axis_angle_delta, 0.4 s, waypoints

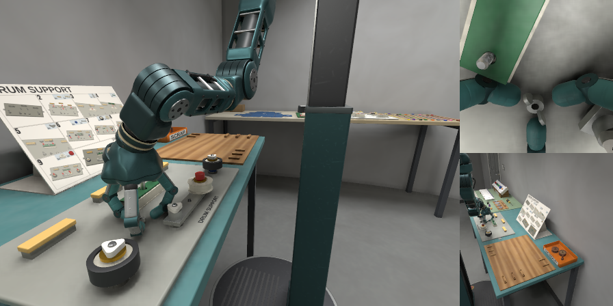R 195 447 -1, 0 0 -100, -100 -5 0, 32, tips 0 -24 136, 21 12 136, -21 12 136. Base. Camera -78 720 234, 33 -90 -28, -94 -34 -1

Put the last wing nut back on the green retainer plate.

position: 0.0 0.0 0.0; gripper: 1.9; thumb: 0.0 0.8 0.0; index: -0.6 -0.3 0.0; middle: 0.6 -0.3 0.0
base: 0.0 0.0 0.0
